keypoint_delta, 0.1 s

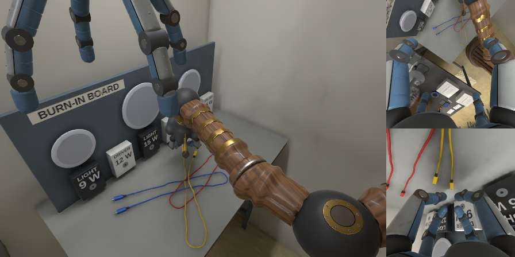R -25 539 647, -3 87 49, -75 -35 57, 34, tips 0 -27 179, 26 0 179, 0 26 179, -26 0 179. L -100 115 278, 0 100 0, 73 0 69, 195, tips 0 110 179, 110 0 179, 0 -110 179, -110 0 179. Camera 616, 1 60 80, 100 -2 0

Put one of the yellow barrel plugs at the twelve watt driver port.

R500500500497499503503501497t500500500i500500500m500500500r500500500 L500500500500500500500500499
